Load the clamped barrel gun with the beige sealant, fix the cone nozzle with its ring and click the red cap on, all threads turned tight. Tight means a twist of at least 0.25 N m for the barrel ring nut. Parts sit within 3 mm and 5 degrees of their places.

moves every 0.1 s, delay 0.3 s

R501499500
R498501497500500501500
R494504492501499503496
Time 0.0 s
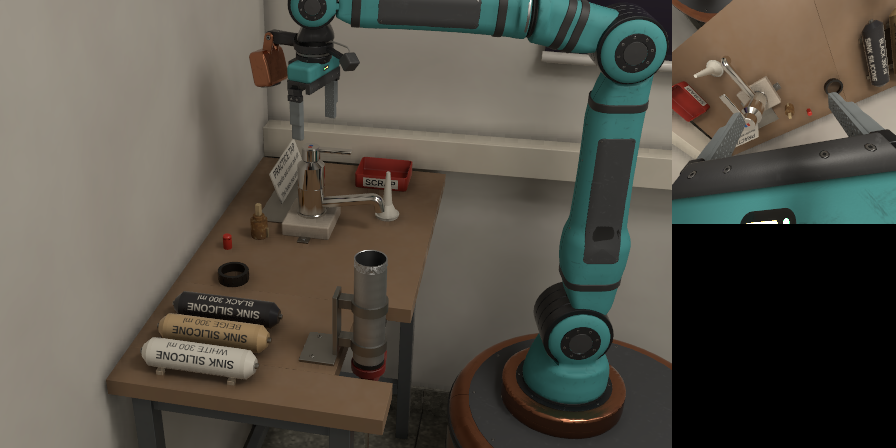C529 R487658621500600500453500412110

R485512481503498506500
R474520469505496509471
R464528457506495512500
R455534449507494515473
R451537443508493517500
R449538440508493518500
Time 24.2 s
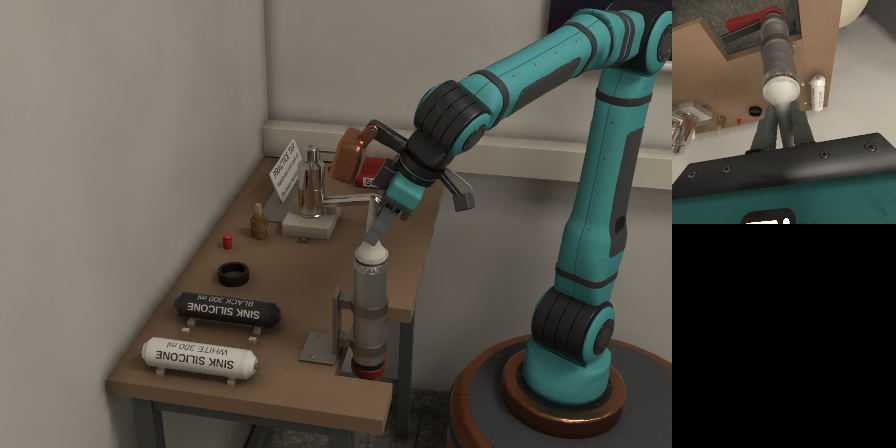C529 R511671540454588511476500403019

hold
hold
R501505501500501498490
R501500501500501498521
R501499501
hold
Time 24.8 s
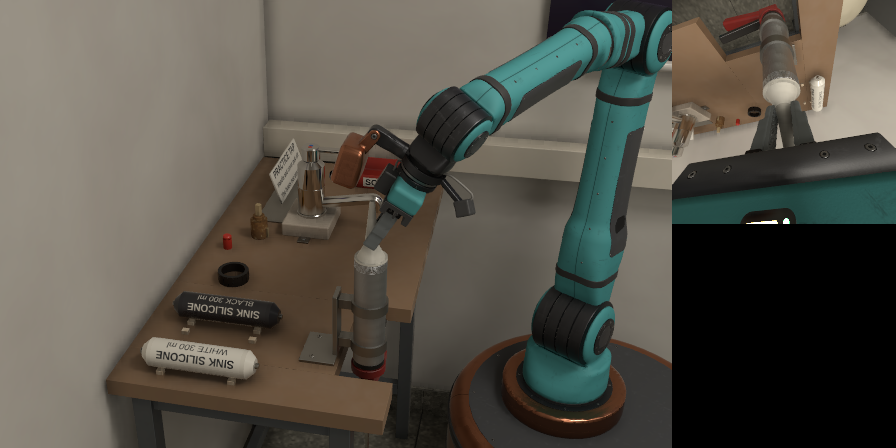C529 R511672540453587511477500403019

hold
R502496500
R502491500
R502482500500500500504
R501466500
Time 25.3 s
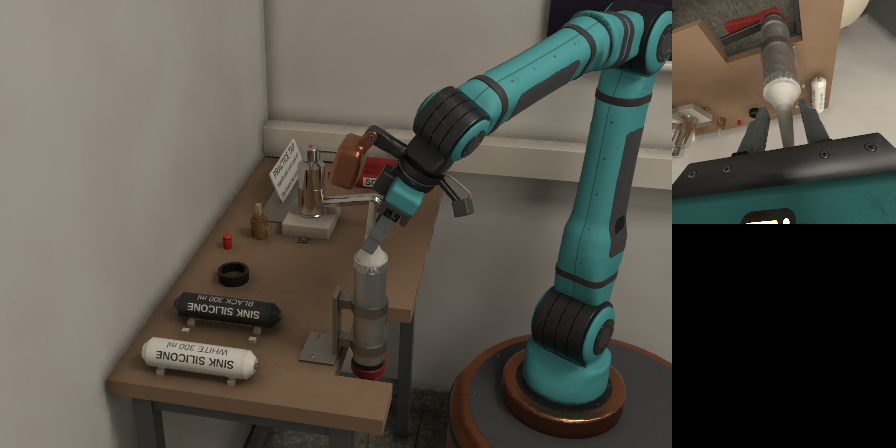C529 R511672540454588511476500403040

R500451501500499500507
R496441505500495498500
R490439510500489496528
R480446520500478492500
R471458529500468489500
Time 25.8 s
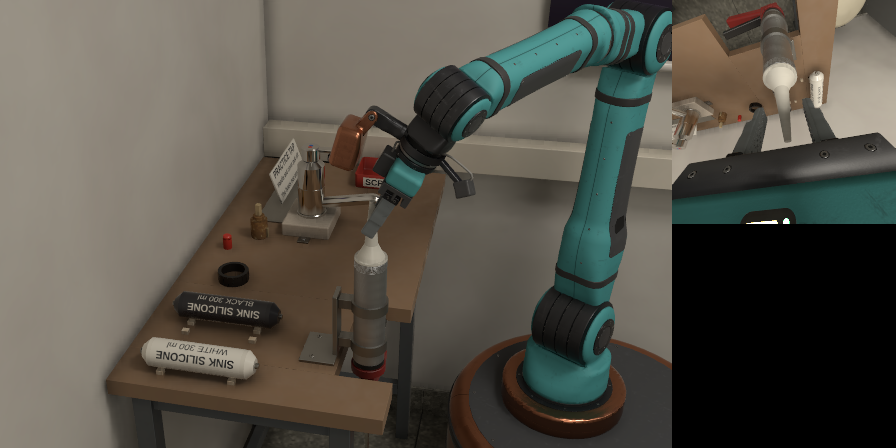C529 R511662540454588511476500403048

R463476537502459485500
R460493541504453484500
R459513542507450483500
R461530542510449484500
R463542541512448485500
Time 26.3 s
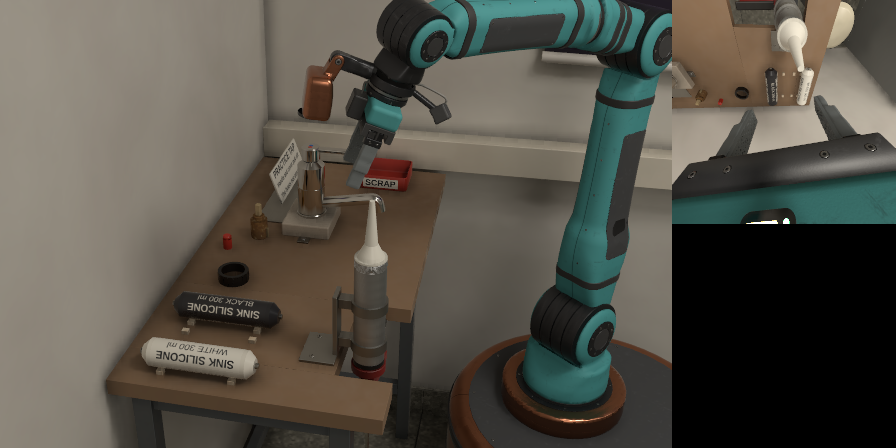C529 R502646549465594498510502401076

R465550541513448486500
R465554541514448486500
R465555542514448487500
R464555542516449489500
R463555542517449492500
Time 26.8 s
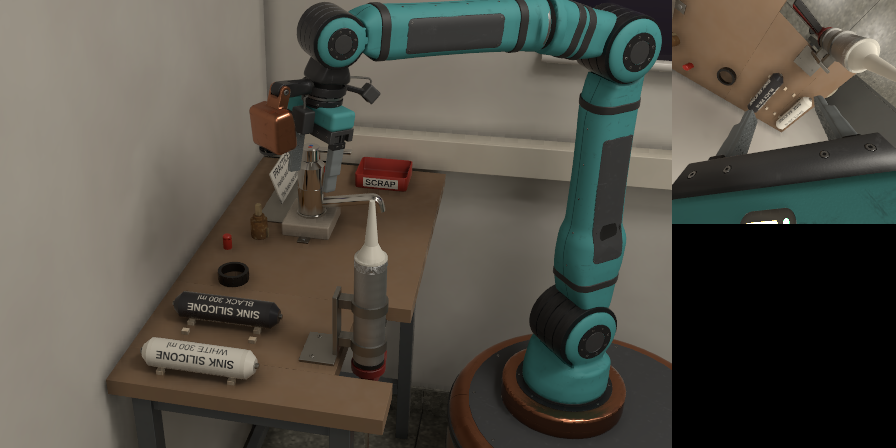C529 R486658564488599496571506429076

R461554543519449496500
R460554543519448500500
R458553543520448503500
R458553542520448504500
R458553540520449505500
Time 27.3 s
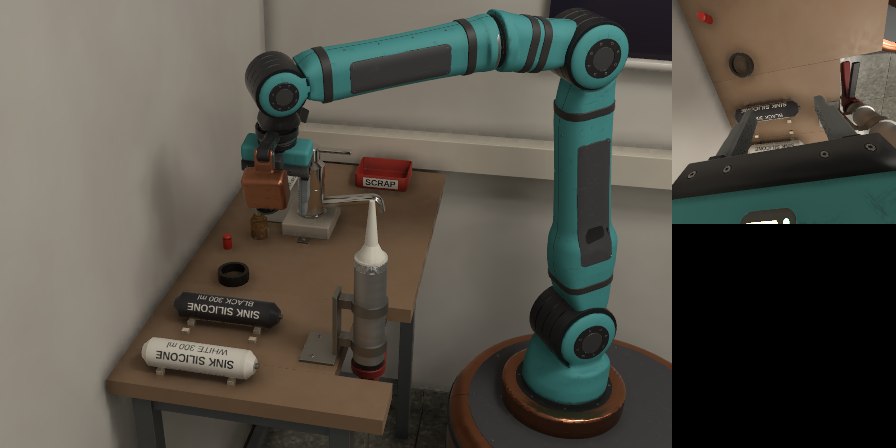C529 R471680579497599513599504490076

R459552537518452506500
R465549531515459505500
R473545523512468504500
R483536515508479503500
R491526508
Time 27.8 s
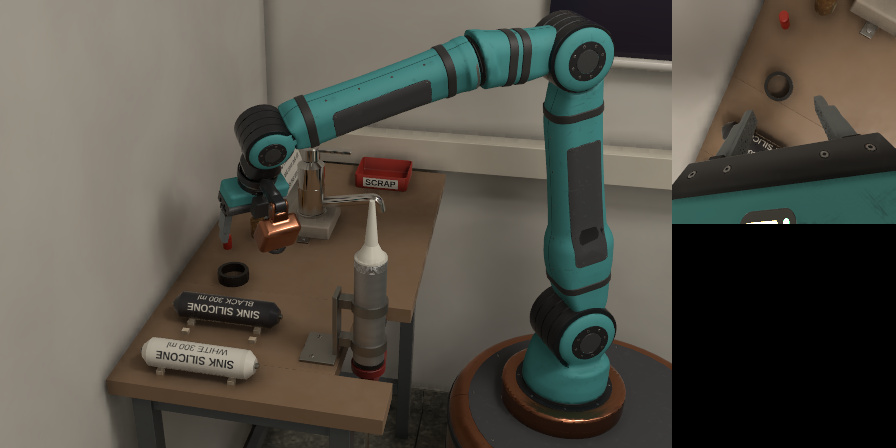C529 R455701595477593529584504555076

R497514503
R500506501500498501500
hold
hold
hold
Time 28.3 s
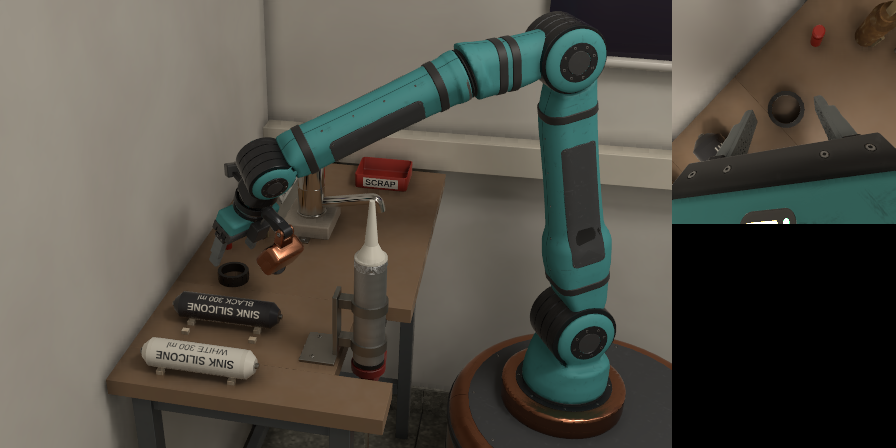C529 R449713599467589531569500573076

R501504500
R501511500501500500500
R501521500
R501528499
R501527499501500501500
R501522500
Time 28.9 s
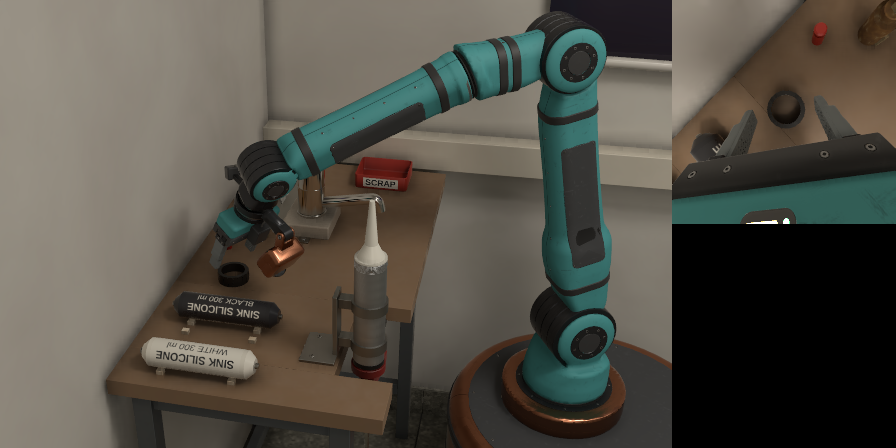C529 R449715599467589530568501573076

hold
R501505500
hold
R502499500500500500492
hold
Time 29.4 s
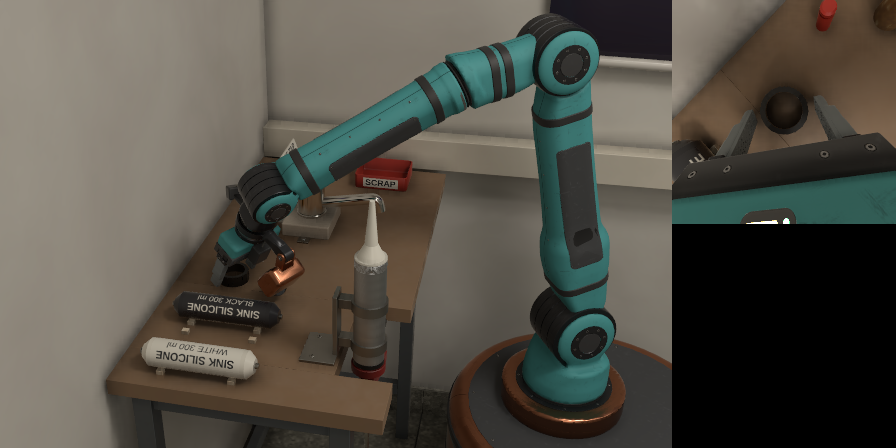C529 R448724599466589531568500573076

R501498501500500500492
hold
R501499500500500500492
R501499500
hold
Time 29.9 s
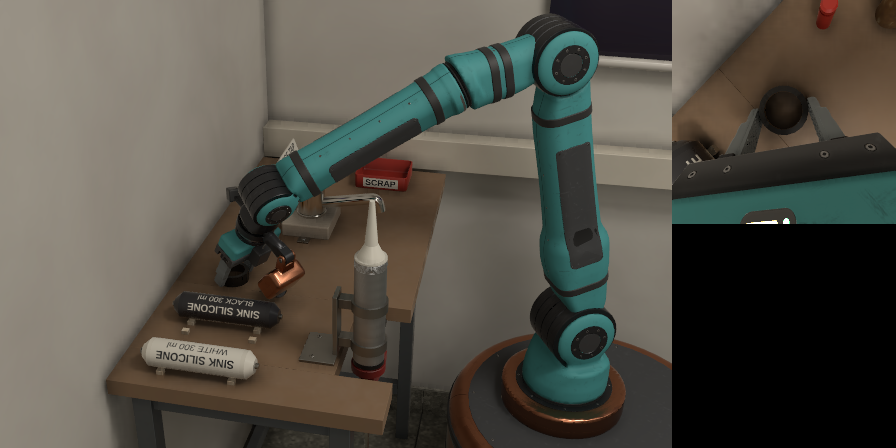C529 R449725599466589532568500573060

hold
R501493500500500500492
R502485500
R505471497500498500500
R509458492500495500500
R517446483500489500500
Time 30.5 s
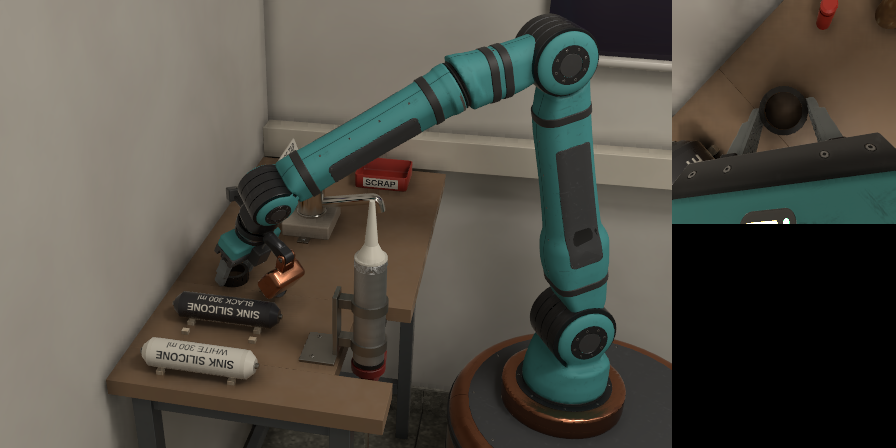C529 R449724599466589532568500573057

R526439475500484500500
R535436466500478501500
R541435460499475501500
R545435456499472500500
R546436455499471500500
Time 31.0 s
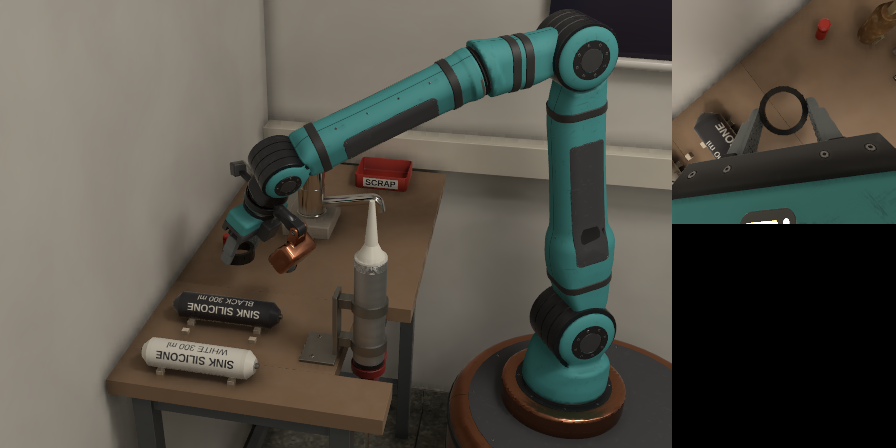C529 R454708594463589528559499581057

R547436455500471500500
R547436454500471500500
R548436454500471500500
R548436454500471500500
R549436454499471500500
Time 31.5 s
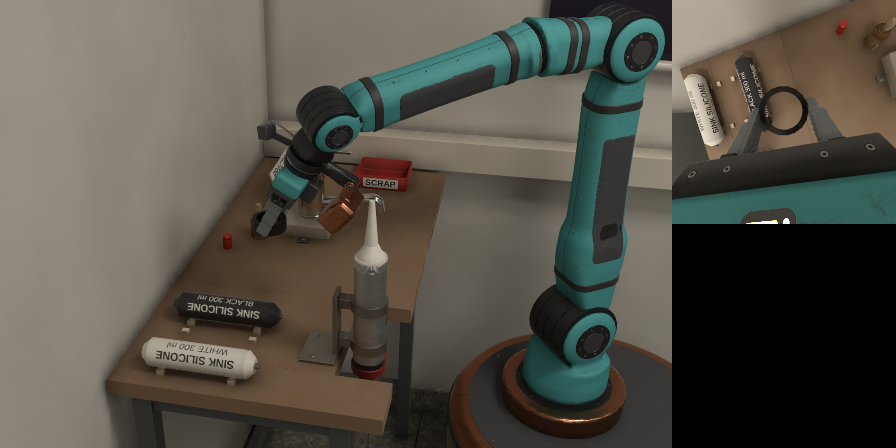C529 R470684578455589513527500596057

R550438453499471500500
R552442451499471500500
R553448449500471500500
R554459449500472500500
R552471451500474500500
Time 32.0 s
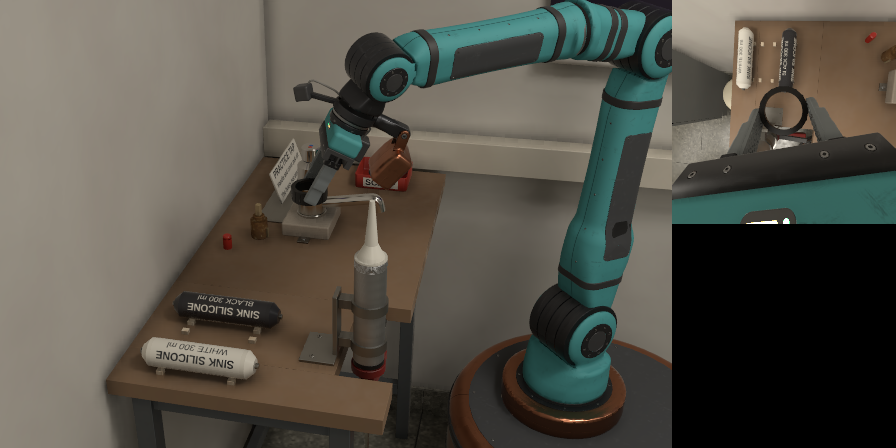C529 R486662562454588497493500600057

R544489460499479500500
R534507470499485500500
R521526481499491500500
R511540490
R505547496
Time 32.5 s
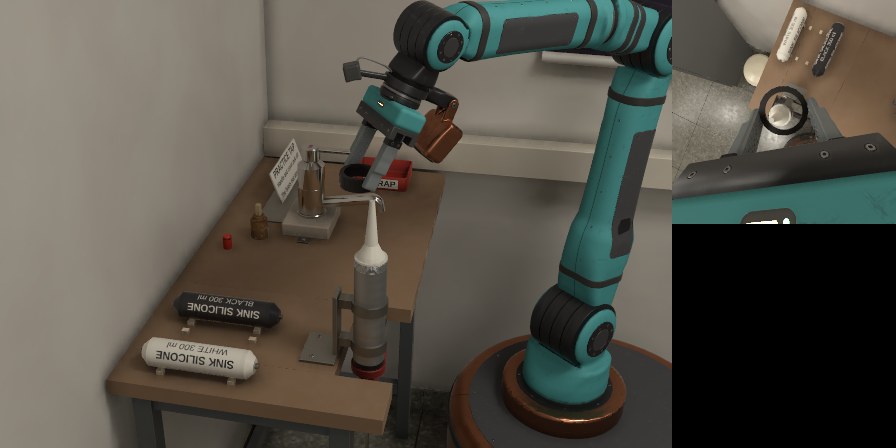C529 R507647543457588480457499590057

R502548499
R502540500
R502529500
R502517500
hold
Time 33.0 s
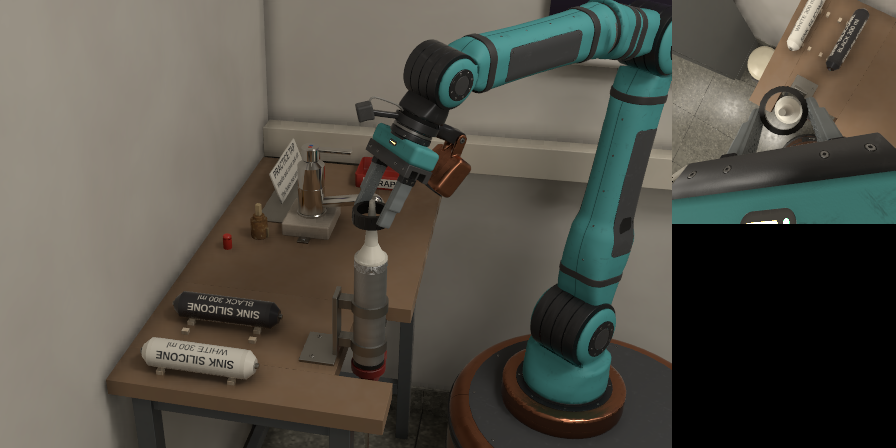C529 R511663539458588477452500588057

hold
hold
hold
R501503501
R501508501
